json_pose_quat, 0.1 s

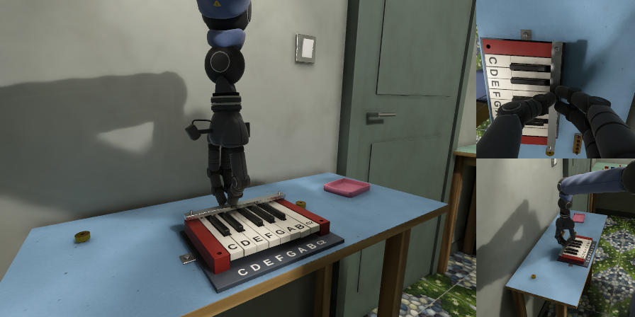R 461 -711 868, -2 0 -100, 16 -99 -1, 0, tips 0 -11 176, 15 9 177, -15 8 177. Base. Camera 608 -241 1047, -33 -92 -20, -94 34 -1
{"arm": {"position": [0.461, -0.711, 0.868], "rotation": [0.002, -0.997, -0.080, 0.009], "gripper": 0.000, "thumb": [0.000, -0.011, 0.176], "index": [0.015, 0.009, 0.177], "middle": [-0.015, 0.008, 0.177]}, "base": [0.000, 0.000, 0.000]}

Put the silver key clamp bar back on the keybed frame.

{"arm": {"position": [0.462, -0.711, 0.868], "gripper": 0.007, "thumb": [0.000, -0.017, 0.176], "index": [0.015, 0.016, 0.178], "middle": [-0.015, 0.017, 0.178]}}
